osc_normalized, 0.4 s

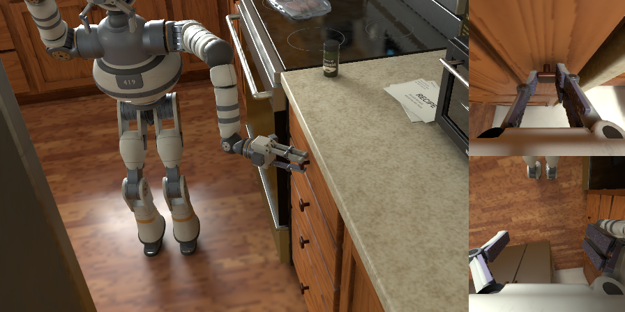R 278 40 382, 0 0 -100, 0 100 0, 120. L 506 567 44, 51 86 0, 0 0 100, 31. Camera 1687 491 946, -80 -7 -59, -3 100 -8

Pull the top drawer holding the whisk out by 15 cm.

[0.000, -0.001, 0.000, 0.000, 0.000, 0.000, -1.00, -0.005, 0.031, 0.000, 0.000, 0.000, 0.000, 0.64]
